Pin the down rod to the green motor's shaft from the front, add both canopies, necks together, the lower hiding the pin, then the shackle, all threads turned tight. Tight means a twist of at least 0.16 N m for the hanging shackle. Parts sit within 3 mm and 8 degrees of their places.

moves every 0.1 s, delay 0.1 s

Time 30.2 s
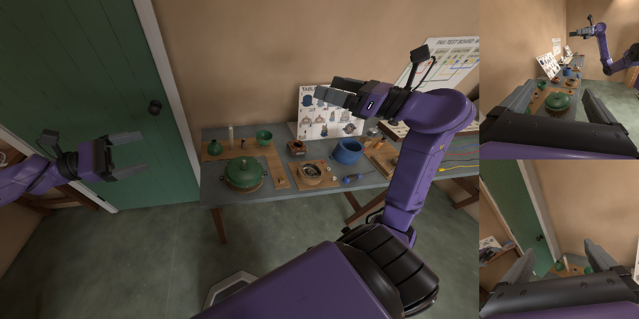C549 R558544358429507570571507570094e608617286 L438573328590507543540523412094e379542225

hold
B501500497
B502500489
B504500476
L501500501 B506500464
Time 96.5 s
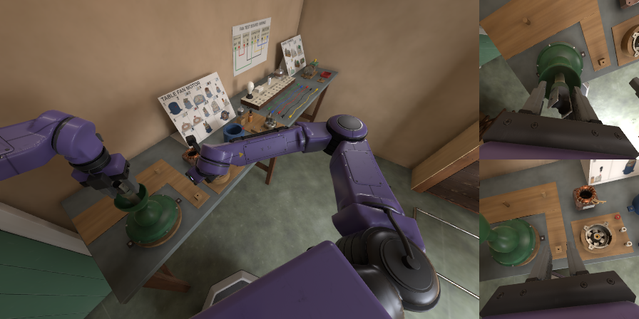C549 R462616337455582536562500578030e569566333 L418602312499600500592501539050e389530235

L501499500500435500500
L501500500501436500500
L500500500501436501500
L500500500500435500500
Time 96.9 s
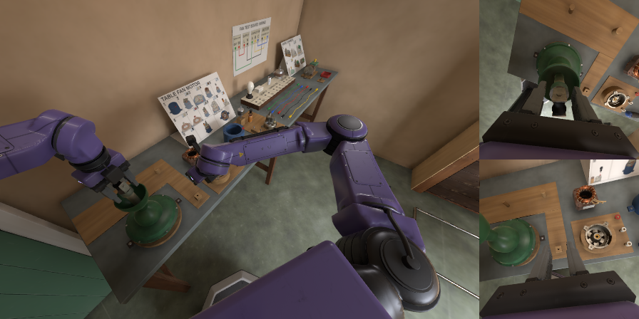C549 R462616337455582536562500578030e569566333 L418602312499600500533500595050e390529235

L500500500500435500500
L500500500500435500500
L500500499501435500500
L500499499501435500500e506493499
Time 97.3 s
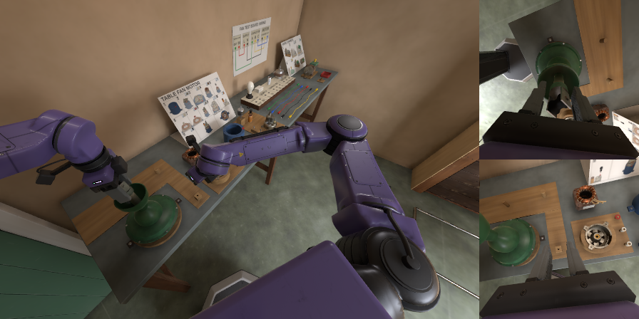C549 R462616337455582536562500578030e569566333 L418602312499600500451500587050e391528235

L500500500501439500500
L500500500500459500500
L500500500500481500500
L500500500
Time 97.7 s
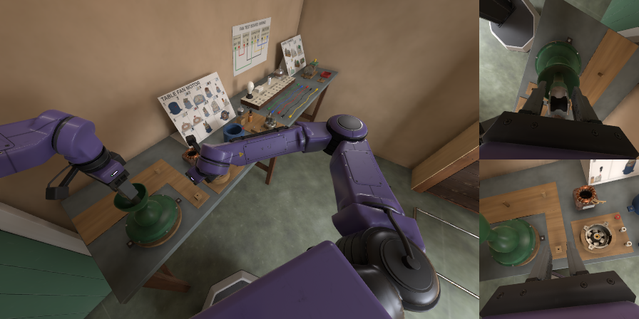C549 R462616337455582536562500578030e569566333 L418602312499600500408499538050e393525235

hold
hold
L500500500500500500460
L500500500500500500460
L500500500500500500465
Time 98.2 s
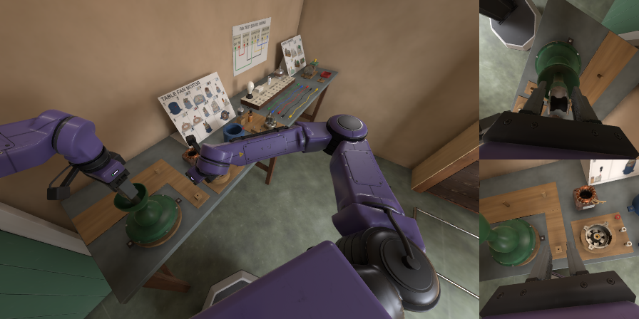C549 R462616337455582536562500578030e569566333 L418602312499600500407499537035e393525235

hold
L500500500500513500500
L500500500500535500500
L500500500500554500500
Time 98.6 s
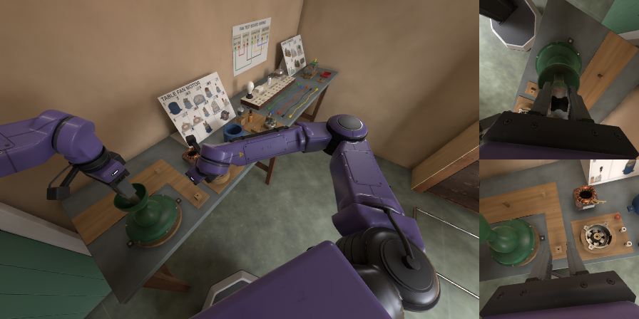C549 R462616337455582536562500578030e569566333 L418602312499600500409500541033e393525235

L500500500499562500500
L500500500499564500500
L500500500499565500500
L500500499500565500500
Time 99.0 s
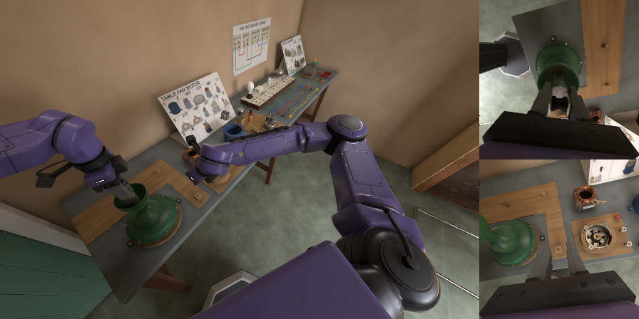C549 R462616337455582536562500578030e569566333 L418602312499600500460500592033e391527235

L500500499499565500500
L500500499499565501500
L500500499499565501500
L499500499499564501500
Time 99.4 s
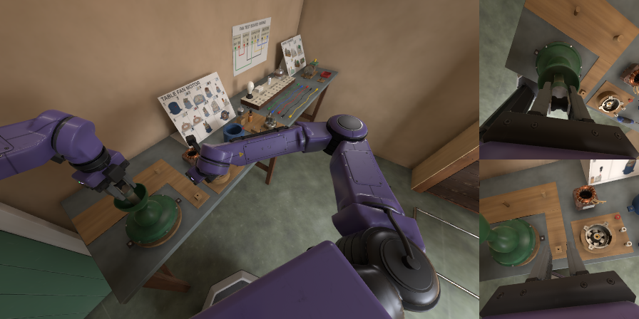C549 R462616337455582536562500578030e569566333 L418602312500600500542500591033e390529235

L499500499499564501500
L499500499499565501500
L499500499499565501500
L499500499499565501500
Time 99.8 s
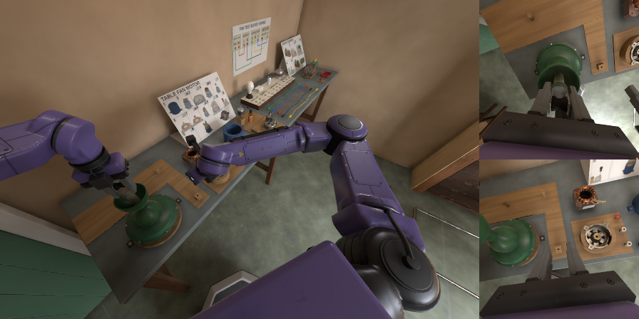C549 R462616337455582536562500578030e569566333 L418602312500600501595500530033e388530235

L499500499499564501500
L499500499499565501500
L499500499499565501500
L499500500499565501500
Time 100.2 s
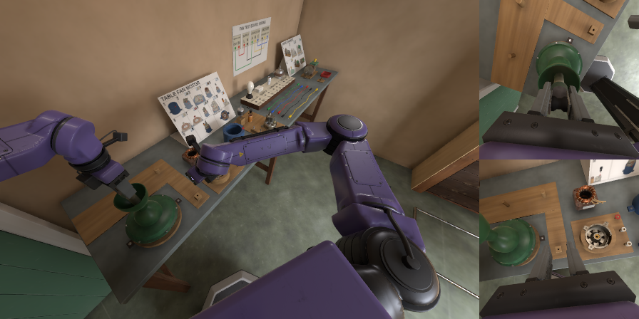C549 R462616337455582536562500578030e569566333 L418602312500600500586500449033e387532235

L499500500499564501500e502498502
L499500500499565501500
L499500499500565501500
L499500499500565501500
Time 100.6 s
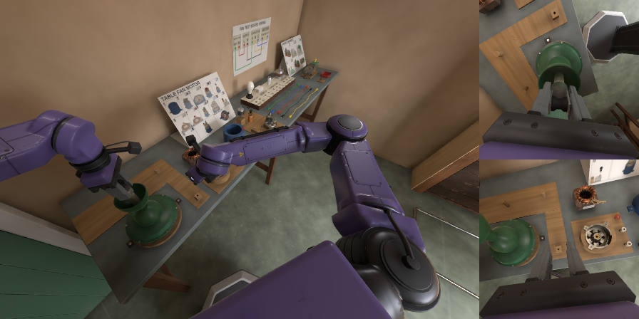C549 R462616337455582536562500578030e569566333 L418602312500600500520500402033e387532235

L499500500500565501500
L499500500500565501500
L499500500500565501500
L499500500500552501500
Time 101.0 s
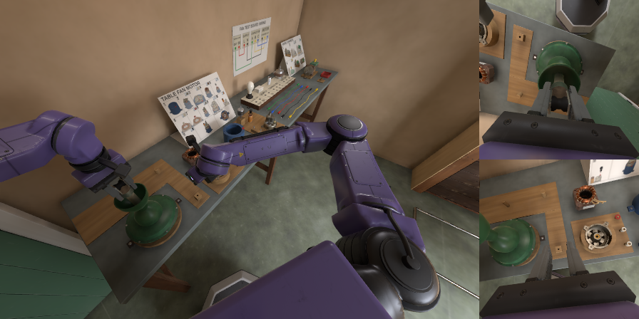C549 R462616337455582536562500578030e569566333 L418602312500600500440500420033e387533235

L499500500500530501500
L499500500500511501516
hold
hold
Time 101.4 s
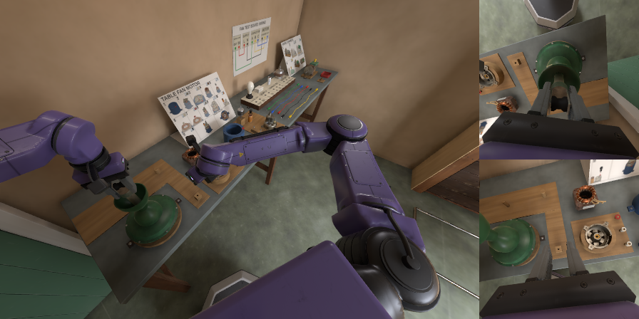C549 R462616337455582536562500578030e569566333 L418602312500600500410500456042e387533235

hold
L500500500500487501500
L500500500500465501500
L500500500500446500500
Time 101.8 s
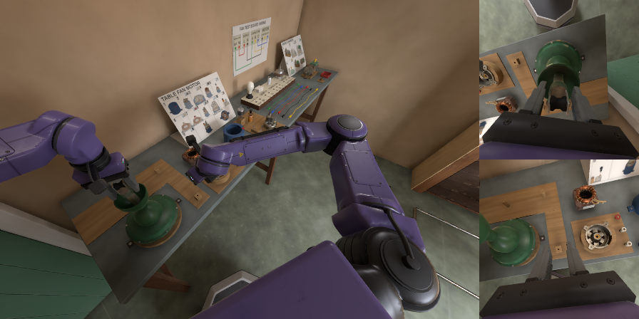C549 R462616337455582536562500578030e569566333 L418602312499600500412499452049e387533235

L500500500501437500500
L500500500501435500500e502496499
L500500500501435500500
L501499500501435500500
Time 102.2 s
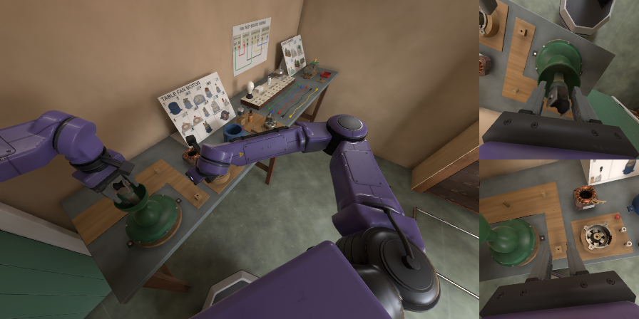C549 R462616337455582536562500578030e569566333 L418603312499600500468499405049e387532235

L501499500501436500500
L500500500501436500500
L500500500501435500500
L500500499501435500500
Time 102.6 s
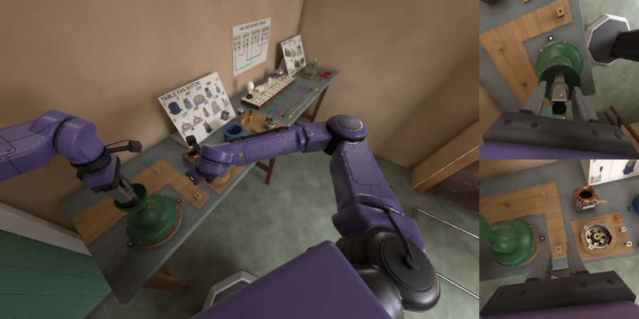C549 R462616337455582536562500578030e569566333 L418602312499600500548500413049e388531235

L500500499500435500500
L500500500500436500500
L500500500501436500500
L500500500501435500500e504495499
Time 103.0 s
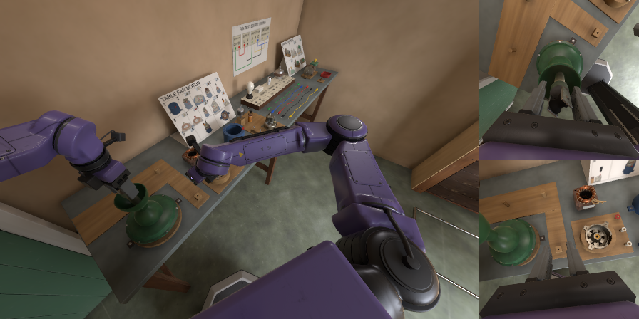C549 R462616337455582536562500578030e569566333 L418603312499600500597501478049e388531235

L500500500501435500500
L500499500500435500500
L500499500500436500500
L500500500500436500500
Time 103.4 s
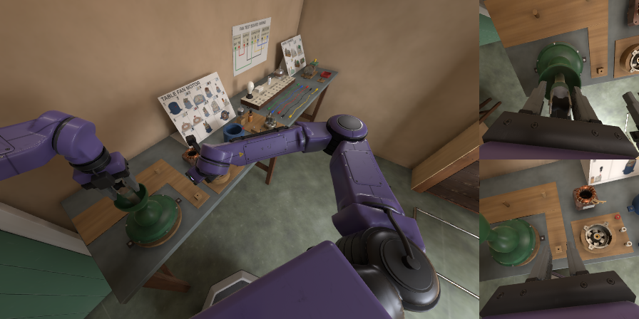C549 R462616337455582536562500578030e569566333 L418602312499600500582501558049e389529235

L500500500501435501500
L500500500501435501500
L501500500501435500500
L501500500500436500500
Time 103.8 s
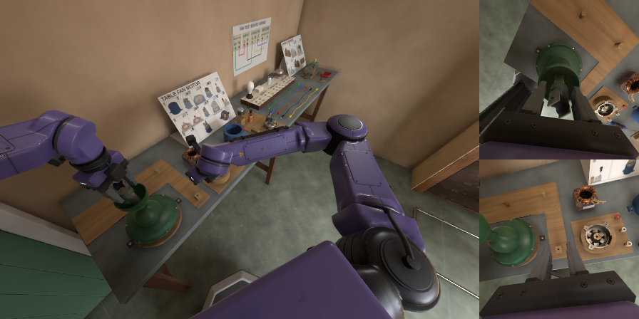C549 R462616337455582536562500578030e569566333 L418602312499600500512500599049e390528235

L500500500500436500500
L500500500500435500500
L500500500501435500500
L500500499501448500500
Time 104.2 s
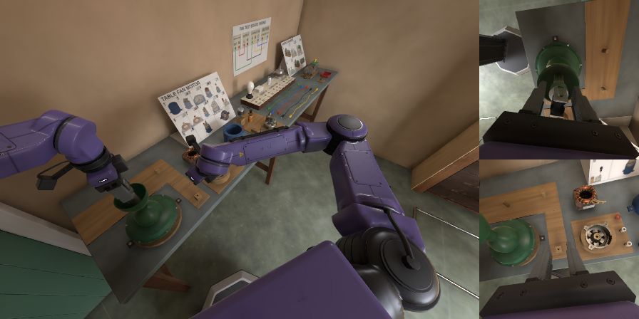C549 R462616337455582536562500578030e569566333 L418602312499600500434500575049e391527235

L500500499500470500500
hold
hold
hold
